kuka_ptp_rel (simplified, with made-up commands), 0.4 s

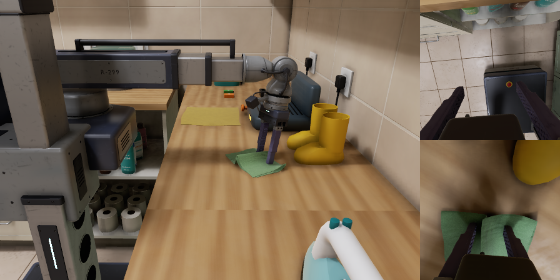R joints 90 61 61 -4 -98 -25, 32 -659 876, -7 14 -99, -91 -42 0, 41. L joints 0 2 18 0 -90 0, 469 171 873, 0 0 -100, 0 -100 0, 80. Torso joints 622. Camera -774 -515 1260, 92 1 -39, 1 -100 0

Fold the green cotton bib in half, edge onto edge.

R: PTP_REL {A1 -0.35, A2 4.5, A3 4.5, A4 -0.83, A5 -2.18, A6 0.17}
R: GRIP(44.2)
